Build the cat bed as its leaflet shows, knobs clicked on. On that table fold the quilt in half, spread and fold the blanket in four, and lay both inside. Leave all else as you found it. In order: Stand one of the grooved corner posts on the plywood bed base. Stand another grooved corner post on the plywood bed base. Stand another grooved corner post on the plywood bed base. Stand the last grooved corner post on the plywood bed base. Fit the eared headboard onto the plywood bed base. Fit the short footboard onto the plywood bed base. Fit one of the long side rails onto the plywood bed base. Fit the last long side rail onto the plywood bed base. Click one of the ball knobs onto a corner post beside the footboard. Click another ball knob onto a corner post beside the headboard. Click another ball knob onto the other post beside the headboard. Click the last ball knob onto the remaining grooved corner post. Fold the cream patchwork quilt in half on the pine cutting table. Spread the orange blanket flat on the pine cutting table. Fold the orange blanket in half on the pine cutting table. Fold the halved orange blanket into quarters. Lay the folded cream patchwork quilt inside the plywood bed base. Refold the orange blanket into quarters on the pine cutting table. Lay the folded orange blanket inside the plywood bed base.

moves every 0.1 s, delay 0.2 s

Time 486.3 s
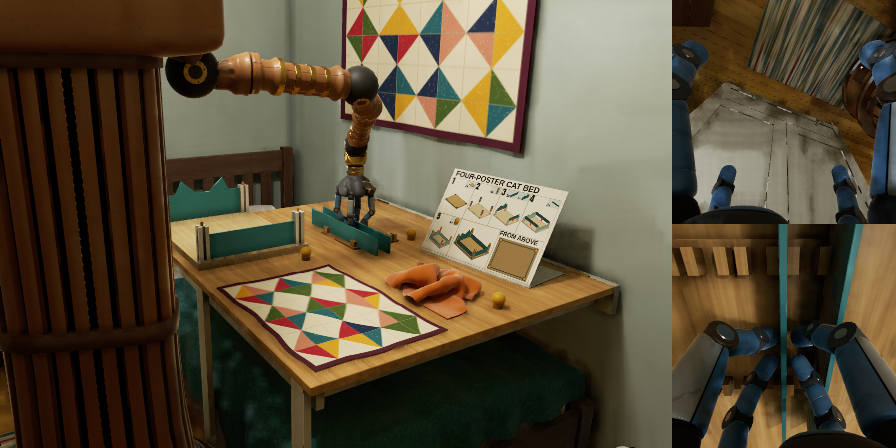C517 R520645741500600499403500524028t500477679i524500679m500524679r476500679e517521651 L246649721500600500598500520195t500610679i610500679m500390679r390500679e329586659

hold
R500499499502500501500
hold
hold
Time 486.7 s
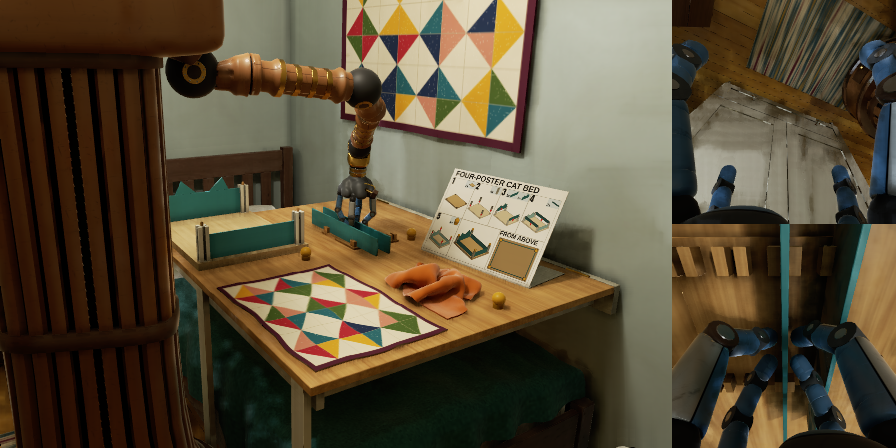C517 R520645741496600506403495524028t500477679i524500679m500524679r476500679e519523646 L246649721500600500598500520195t500610679i610500679m500390679r390500679e329586659

R499500499t500503500i497500500m500497500r503500500
Rt500505500i495500500m500495500r505500500
Rt500505500i495500500m500495500r505500500
Rt500505500i494500500m500495500r505500500
